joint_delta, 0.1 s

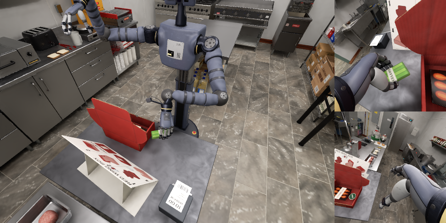R joints 85 59 -25 97 76 -101 36, 520 -361 562, 23 29 -93, 97 -8 21, 96, tips 15 -12 123, 21 106 124, 4 106 125, -13 107 122, -28 104 102. L joints 48 33 -60 103 17 -92 96, 592 169 121, 16 -15 -97, -78 -63 -3, 45, tips 16 -13 124, 21 -73 125, 4 -73 125, -12 -72 121, -28 -71 109. Torso joints 822. Base. Camera 1053 475 845, -62 -35 -70, -50 87 0

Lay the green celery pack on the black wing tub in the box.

R501500500499500500500500t500500500i500500500 L524460475484512533450485t498482498i500510498m500505498r500502499l500501500
